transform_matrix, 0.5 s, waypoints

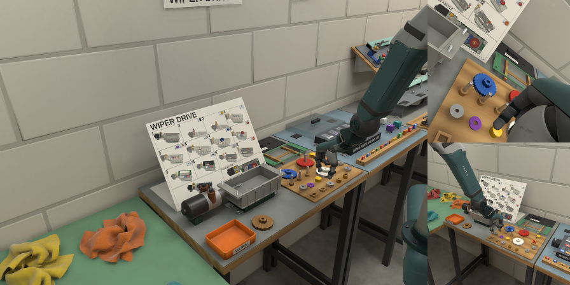R 385 413 937, 0 0 -100, 64 77 0, 19, tips 15 23 124, 15 71 126, 6 43 74. Base. Camera -578 278 1472, 79 45 -41, 48 -88 -4
matrix: -0.767 0.642 -0.003 0.385 0.642 0.767 0.003 0.413 0.004 0.000 -1.000 0.937; gripper: 0.019; thumb: 0.015 0.023 0.124; index: 0.015 0.071 0.126; middle: 0.006 0.043 0.074
base: 0.000 0.000 0.000

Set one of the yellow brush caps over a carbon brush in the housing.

matrix: -0.768 0.641 -0.003 0.384 0.641 0.768 0.004 0.414 0.005 0.001 -1.000 0.937; index: 0.015 0.070 0.126
base: 0.086 0.002 0.060
